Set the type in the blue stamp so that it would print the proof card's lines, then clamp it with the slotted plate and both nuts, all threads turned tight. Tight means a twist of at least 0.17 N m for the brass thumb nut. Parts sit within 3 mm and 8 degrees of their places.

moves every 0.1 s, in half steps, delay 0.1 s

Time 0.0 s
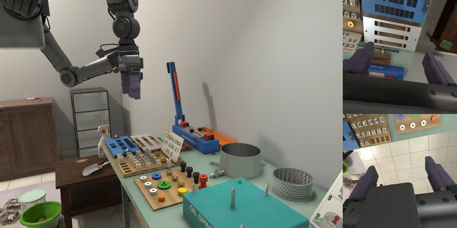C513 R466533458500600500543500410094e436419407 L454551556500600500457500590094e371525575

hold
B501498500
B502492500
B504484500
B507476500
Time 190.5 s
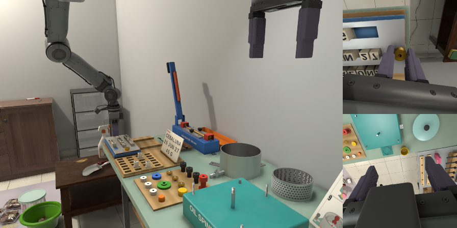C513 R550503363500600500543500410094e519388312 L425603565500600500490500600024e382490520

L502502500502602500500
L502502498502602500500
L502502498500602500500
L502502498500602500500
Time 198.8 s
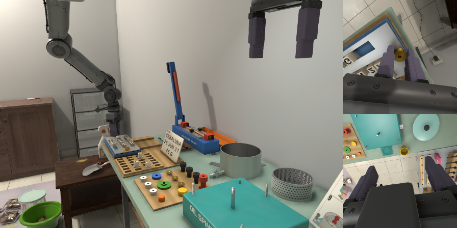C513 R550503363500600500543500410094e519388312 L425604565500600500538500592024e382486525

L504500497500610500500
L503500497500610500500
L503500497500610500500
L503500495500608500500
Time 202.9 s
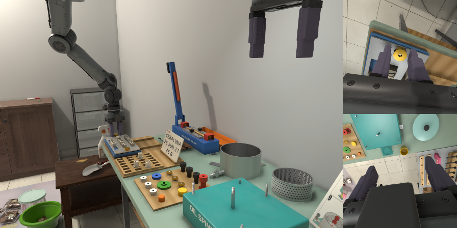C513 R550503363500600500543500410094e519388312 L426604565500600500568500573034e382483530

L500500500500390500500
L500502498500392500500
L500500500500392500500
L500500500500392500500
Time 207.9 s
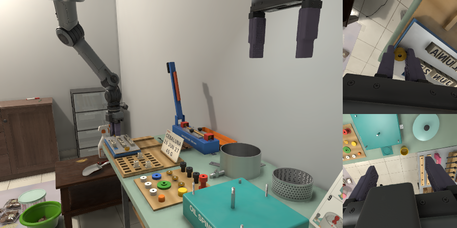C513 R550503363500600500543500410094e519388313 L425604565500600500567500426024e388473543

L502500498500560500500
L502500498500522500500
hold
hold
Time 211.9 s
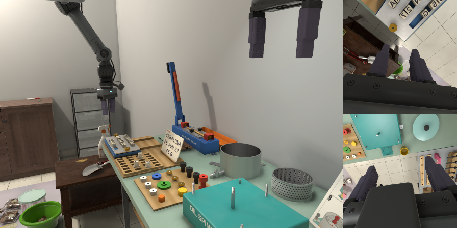C513 R550503363500600500543500410094e519388312 L419572562500600500446500416040e382437558

L500500500
hold
hold
hold
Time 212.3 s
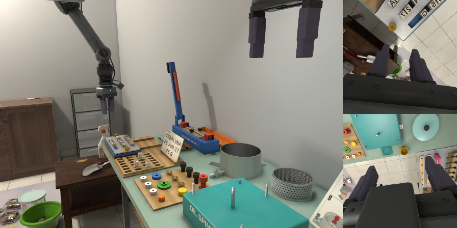C513 R550503363500600500543500410094e519388312 L419572562500600500447500415040e382436558

hold
hold
hold
hold
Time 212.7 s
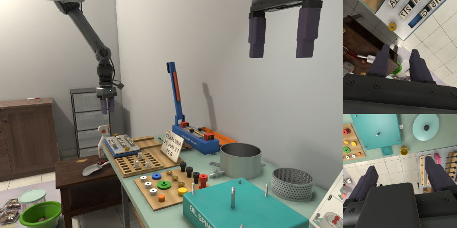C513 R550503363500600500543500410094e519388312 L419572562500600500447500415040e382436558

done
